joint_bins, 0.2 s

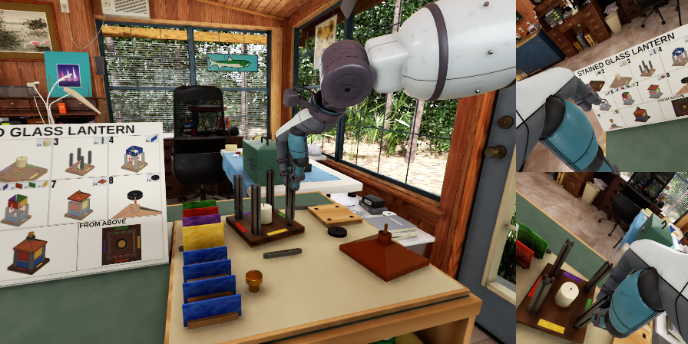R joints 2 120 36 114 75 -57 66, 751 -371 138, 5 -1 -100, 98 -21 5, 1, tips 21 43 153, 24 73 154, 9 55 79. L joints 142 45 -68 104 78 -100 55, 740 171 347, 0 0 -100, -100 0 0, 119, tips 22 14 152, 30 -130 154, 6 -130 154. Torso joints 285. Base. Camera 319 20 311, 79 -55 -26, -57 -82 0

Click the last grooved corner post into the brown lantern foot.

128 128 128 129 126 128 129 0 128 128 128 128 128 128 128 128 128 128 128 128 128 128 128 128 255 128 128 128 128 128 128 128 128 128 128 128 128 128
